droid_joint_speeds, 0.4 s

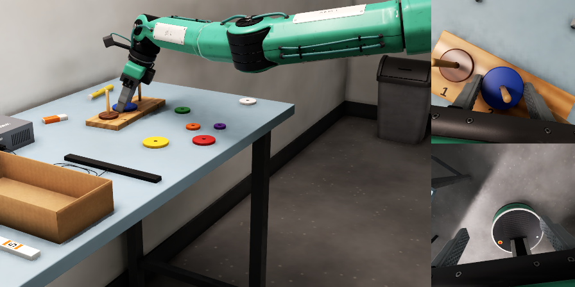R joints 102 7 -75 79 -81 108 -105, 575 58 316, 0 0 -100, 0 -100 0, 110. L joints 68 58 -61 38 58 -71 -131, 658 809 31, 15 36 -92, 92 -38 0, 65. Torso joints 586. Camera -890 985 510, 90 -25 -36, -26 -96 0

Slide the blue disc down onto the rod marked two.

[0.00, 0.00, 0.00, 0.00, 0.00, 0.00, 0.00, 0.00, 0.01, 0.01, 0.00, 0.02, 0.00, -0.02, 0.00, 0.28, 0.000]
